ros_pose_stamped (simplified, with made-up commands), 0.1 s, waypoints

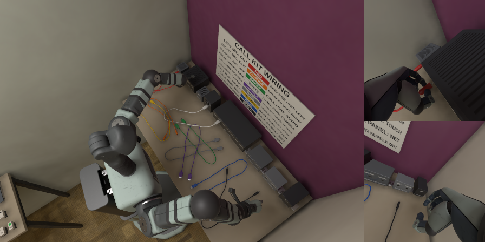R 484 -297 207, 8 20 -98, 94 -34 1, 11, tips 14 23 90, 15 56 91, 6 37 62, -8 34 55. L 493 583 36, 25 5 -97, 16 -99 0, 2, tips 15 -28 90, 16 -47 91, 6 -38 52, -9 -37 47. Base. Camera 238 -323 1411, 9 41 -91, 91 -39 -9
right_pose: {position: {x: 0.4839, y: -0.2970, z: 0.2074}, orientation: {x: -0.812, y: -0.573, z: -0.091, w: 0.060}}
right_gripper: {position: 0.0109}
right_thumb: {thumb_x: 0.0143, thumb_y: 0.0228, thumb_z: 0.0901}
right_index: {index_x: 0.0147, index_y: 0.0558, index_z: 0.0914}
right_middle: {middle_x: 0.0055, middle_y: 0.0369, middle_z: 0.0618}
right_ring: {ring_x: -0.0082, ring_y: 0.0338, ring_z: 0.0551}
left_pose: {position: {x: 0.4931, y: 0.5834, z: 0.0362}, orientation: {x: -0.988, y: -0.079, z: -0.130, w: 0.013}}
left_gripper: {position: 0.0017}
left_thumb: {thumb_x: 0.0154, thumb_y: -0.0283, thumb_z: 0.0897}
left_index: {index_x: 0.0162, index_y: -0.0470, index_z: 0.0909}
left_middle: {middle_x: 0.0055, middle_y: -0.0381, middle_z: 0.0523}
left_ring: {ring_x: -0.0088, ring_y: -0.0367, ring_z: 0.0465}
base: {forward: 0.0000, left: 0.0000, turn_left: 0.000}

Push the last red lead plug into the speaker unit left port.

right_pose: {position: {x: 0.4841, y: -0.2970, z: 0.2072}, orientation: {x: -0.812, y: -0.573, z: -0.092, w: 0.061}}
right_gripper: {position: 0.0107}
right_thumb: {thumb_x: 0.0143, thumb_y: 0.0230, thumb_z: 0.0901}
right_index: {index_x: 0.0147, index_y: 0.0567, index_z: 0.0913}
right_middle: {middle_x: 0.0055, middle_y: 0.0361, middle_z: 0.0611}
right_ring: {ring_x: -0.0083, ring_y: 0.0338, ring_z: 0.0552}
left_pose: {position: {x: 0.4957, y: 0.5832, z: 0.0369}, orientation: {x: -0.988, y: -0.083, z: -0.131, w: 0.015}}
left_gripper: {position: 0.0000}
left_thumb: {thumb_x: 0.0179, thumb_y: -0.0428, thumb_z: 0.0822}
left_index: {index_x: 0.0188, index_y: -0.0330, index_z: 0.0814}
left_middle: {middle_x: 0.0055, middle_y: -0.0382, middle_z: 0.0522}
left_ring: {ring_x: -0.0088, ring_y: -0.0350, ring_z: 0.0479}
base: {forward: 0.0002, left: 0.0000, turn_left: -0.001}
